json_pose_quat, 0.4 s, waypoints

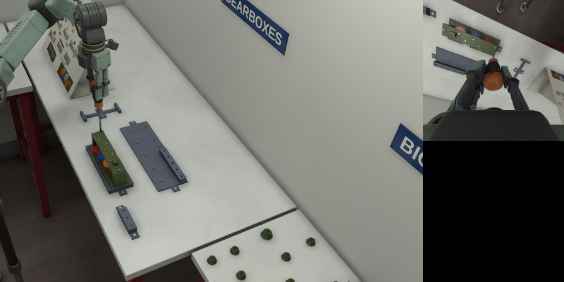R 460 -245 1044, 0 0 -100, 3 100 0, 31. Base. Camera -321 -1193 1921, 63 41 -66, 61 -79 9
{"arm": {"position": [0.460, -0.245, 1.044], "rotation": [0.001, -0.015, -1.000, 0.000], "gripper": 0.031}, "base": [0.000, 0.000, 0.000]}

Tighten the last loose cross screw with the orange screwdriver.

{"arm": {"position": [0.461, -0.244, 1.042], "rotation": [0.000, -0.435, -0.900, -0.001], "gripper": 0.002}}
